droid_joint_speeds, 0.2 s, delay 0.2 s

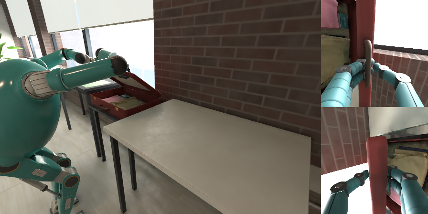R joints 118 64 -67 119 55 -86 -100, 603 -108 341, 78 3 -62, -62 -3 -78, 21, tips 0 -18 145, 12 19 146, -12 20 146. L joints 123 62 -76 130 -142 94 97, 581 100 366, 93 3 -38, 38 2 93, 0, tips 0 5 144, 12 -8 144, -12 -8 144. Torso joints 380. Base. Camera -44 -1087 552, 66 65 -38, 70 -71 0

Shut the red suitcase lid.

[0.00, 0.00, 0.00, 0.00, 0.00, 0.00, 0.00, 0.95, 0.000, 0.000, 0.000, 0.000, 0.000, 0.000, 0.000, 0.000, 0.000, 0.05, 0.00, 0.06, -0.02, 0.24, 0.02, -0.08, 0.87, 0.000, 0.076, 0.005, 0.000, -0.065, 0.005, 0.000, -0.080, 0.009, 0.000, 0.000, 0.000, 0.00]
